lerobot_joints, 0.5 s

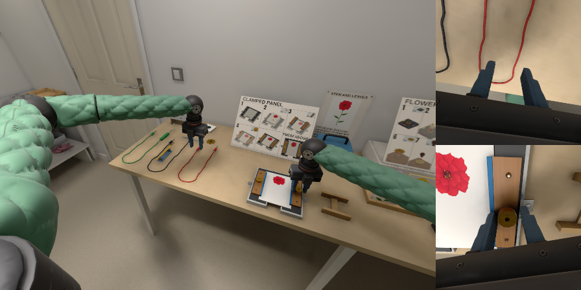R joints 71 31 -83 99 73 -90 -132, 766 -47 52, 0 0 -100, 32 -95 0, 36. L joints 91 65 -100 103 88 -81 -139, 756 443 137, 0 0 -100, 4 -100 0, 41. Torso joints 706. Base. Head 25 35. Camera 144 41 661, 74 35 -58, 42 -91 0
{"right_j1.pos": 70.7, "right_j2.pos": 31.5, "right_j3.pos": -82.6, "right_j4.pos": 99.2, "right_j5.pos": 72.7, "right_j6.pos": -89.5, "right_j7.pos": -131.8, "right_grip.pos": 33, "left_j1.pos": 91.0, "left_j2.pos": 64.6, "left_j3.pos": -100.1, "left_j4.pos": 102.7, "left_j5.pos": 87.9, "left_j6.pos": -80.7, "left_j7.pos": -139.3, "left_grip.pos": 37, "t1.pos": 705.9, "forward.pos": 0.0, "left.pos": 0.0, "turn_left.pos": 0.0, "pan.pos": 25.1, "tilt.pos": 35.1}

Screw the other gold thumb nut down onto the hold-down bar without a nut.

{"right_j1.pos": 68.9, "right_j2.pos": 31.5, "right_j3.pos": -80.5, "right_j4.pos": 99.3, "right_j5.pos": 71.5, "right_j6.pos": -90.5, "right_j7.pos": -107.1, "right_grip.pos": 15, "left_j1.pos": 91.0, "left_j2.pos": 64.6, "left_j3.pos": -100.1, "left_j4.pos": 102.7, "left_j5.pos": 87.9, "left_j6.pos": -80.7, "left_j7.pos": -139.3, "left_grip.pos": 37, "t1.pos": 705.9, "forward.pos": 0.0, "left.pos": 0.0, "turn_left.pos": 0.0, "pan.pos": 25.0, "tilt.pos": 35.1}
